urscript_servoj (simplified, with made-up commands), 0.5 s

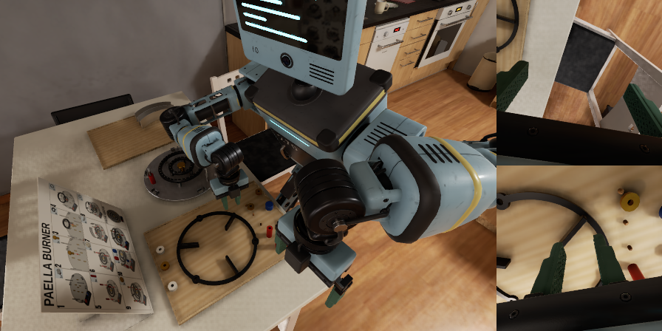R joints 107 21 -82 120 81 -99 18, 376 -37 104, 0 0 -100, -98 19 0, 33. L joints 7 134 37 100 130 -88 32, 465 336 354, 0 0 -100, 0 100 0, 110. Torso joints 356. Base. Camera 666 440 815, -44 -57 -70, -79 62 -1
right: servoj([1.8727, 0.3636, -1.4244, 2.0931, 1.4143, -1.7301, 0.3214])
right: rq_move(178)
left: servoj([0.1269, 2.3403, 0.6405, 1.7366, 2.2679, -1.5409, 0.5585])
left: rq_move(0)
set_torso([0.356])
set_base([0.000, 0.000, 0.0000])

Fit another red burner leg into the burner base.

right: servoj([1.8447, -0.0084, -1.4881, 1.9155, 1.3534, -1.7334, 0.5157])
right: rq_move(171)
left: servoj([0.1271, 2.3406, 0.6411, 1.7366, 2.2687, -1.5404, 0.5590])
